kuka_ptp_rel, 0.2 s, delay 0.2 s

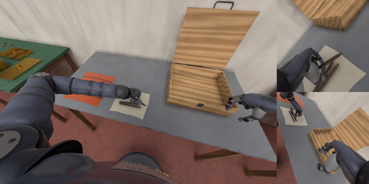R joints -24 80 32 128 89 -65 -2, 409 -330 1055, 0 0 -100, 82 57 0, 39, tips 15 20 124, 24 74 125, 6 74 125, -10 40 66, -22 39 60. L joints 68 48 -99 115 30 -54 68, 487 131 855, 0 0 -100, -94 35 0, 2, tips 17 -34 106, 19 -56 108, 6 -45 62, -10 -43 56, -22 -42 51. Torso joints 734. Base. Head 15 52. Camera 123 20 1439, 60 16 -79, 26 -97 0

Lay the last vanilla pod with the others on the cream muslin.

R: GRIP(39.3)
L: PTP_REL {A1 -1.91, A2 1.40, A3 1.35, A4 1.41, A5 -1.94, A6 -4.62, A7 6.10}
L: GRIP(0.0)
